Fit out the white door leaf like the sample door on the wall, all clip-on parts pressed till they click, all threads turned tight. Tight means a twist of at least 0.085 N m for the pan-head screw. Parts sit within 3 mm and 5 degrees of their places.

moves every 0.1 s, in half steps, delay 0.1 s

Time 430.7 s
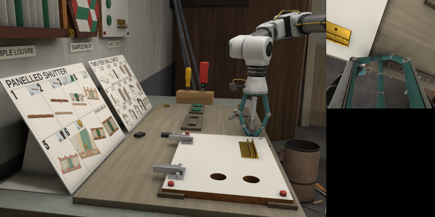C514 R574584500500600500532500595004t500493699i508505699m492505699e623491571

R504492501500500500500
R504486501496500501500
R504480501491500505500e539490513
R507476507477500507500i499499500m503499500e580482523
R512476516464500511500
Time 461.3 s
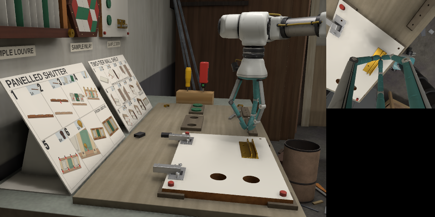C514 R561568470500600500599500490005t500491700i508505700m492504700e594495555

R473522401500510500500
R481530433500508502500
R491534460500506502500
R496524483
hold
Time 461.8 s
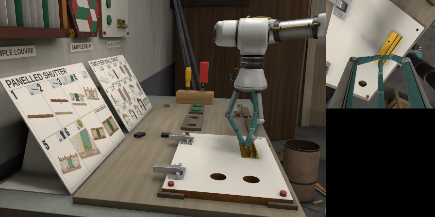C514 R556574454500600500599500483005t500491700i508505700m492504700e579499539

hold
R504498499500500500500t500504498i497497498m504498498
hold
hold
hold
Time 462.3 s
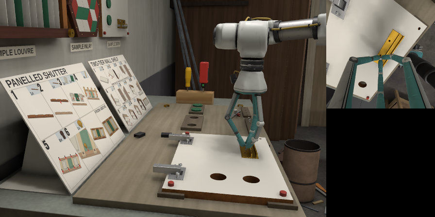C514 R556575453500600500599500483005t500492699i508505699m492504699e579500539

R502498498
R500502502
R500504502
R500508502
R502506500
R502506498
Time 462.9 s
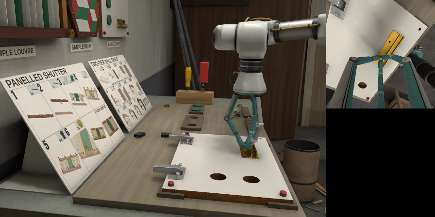C514 R555576454500600500599500483005t500492699i508505699m492504699e579500539

R502504498
R502504498
R502502498
R502502498
R502504498
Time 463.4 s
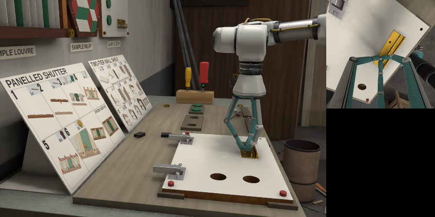C514 R555577454500600500599500483005t500492699i508505699m492504699e579501539

hold
R504502499
R504500499
hold
hold
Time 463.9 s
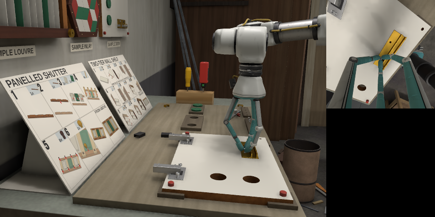C514 R555578454500600500599500483005t500491699i508505699m492504699e579501539

Rt500502500i498499500m502499500
Rt500501500i500500501m500501500
Rt500499500i501501500m499501500
Rt500498500i502501500m498501500
Rt500498500m498501500
Rt500498500i502501500m498501500
Ri502502500m498502500
Ri502502500m498502500
Ri502502500
hold
R502496498
R502490498
R503484496
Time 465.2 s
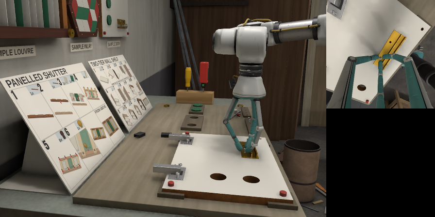C514 R555578454500600500599500483013t500487700i512506699m489506699e579501539

R505480497
R505482495i499500500
Rt500499500
hold
Ri500500501
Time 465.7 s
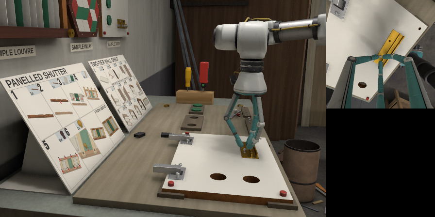C514 R556575454500600500599500483014t500487700i511507699m488507699e579501539

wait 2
R507478511t500503499i497498499m502499500e512482518
R512460530500498500500t500507498i492495497m507496498e526476534
R524452564500496500500t500501500i500499500m501500501
R533462595500494500500t500498501
R540478619500492500500
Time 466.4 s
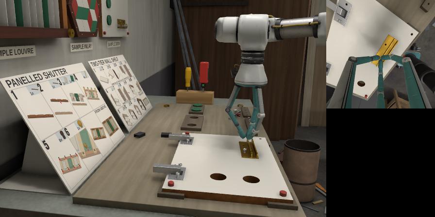C514 R557571458500600500599500484004t500491698i507504698m493504698e582497543

R545488627500492500500
R547496628500492500500m499500500
R545496627502492500500
R545496627502492500500
R543496627502492500500
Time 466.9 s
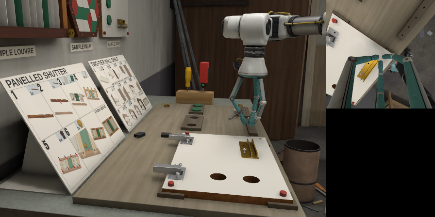C514 R567568488499600500600501490011t500488700i511506700m489506700e607493564

R545498627500492498500
R545498627500492498500e652478541
R545498627500492500500e650478527
R545498627502492500500e645480518
R545502627502494500500e638478509
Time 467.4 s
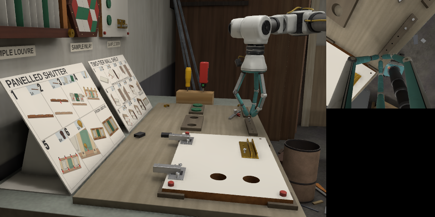C514 R575568513500600499600500496012t500488700i511506700m489506700e639488574

R543508625502494500500e621480498
R539522610500494500500e598484493
R532536591500494500500e575490494
R522542560500494500500
R512540532502496500500
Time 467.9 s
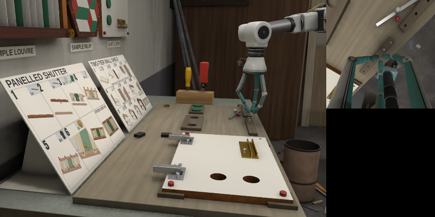C514 R584573540500600499600500501012t500488700i511506700m489506700e664484575

R505528511
hold
hold
hold
hold
hold
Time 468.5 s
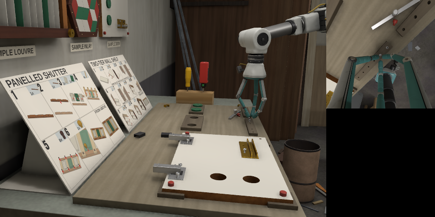C514 R585577543500600500600500502012t500488700i511506700m489506700e666483574

hold
R499498496
hold
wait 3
R500500500
R500504502
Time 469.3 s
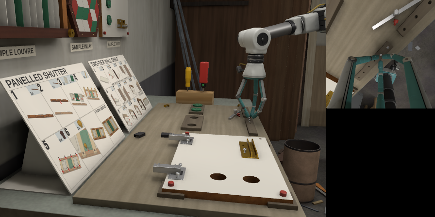C514 R584577543500600500600500502012t500488700i511506700m489506700e665484575

R497506504
R497508506
R497510506
R499510504
R500510500
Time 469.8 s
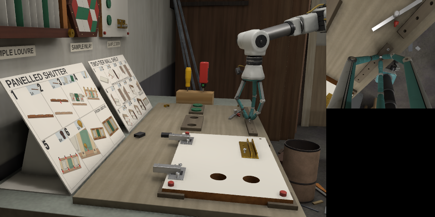C514 R584580544500600500600500502012t500488700i511506700m489506700e665484575

R500512498
R500510498
R500506498
hold
R502500498
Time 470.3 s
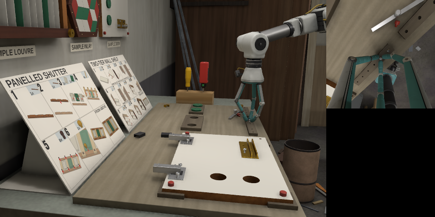C514 R584582544500600500600500502012t500488700i511506700m489506700e664484575

Ri500501500
hold
Rt500504500i496499500m504498500
Rt500505500i496498500
Rt500505500i496498500m505497500
Rt500501499i498499499m502499499
Rt500503498i495497498m505497498
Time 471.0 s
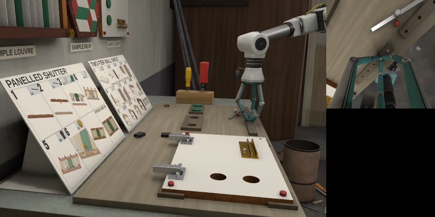C514 R584582544500600500600500502006t500491700i509505700m491505700e664484575

hold
hold
hold
R500490498
R500480498
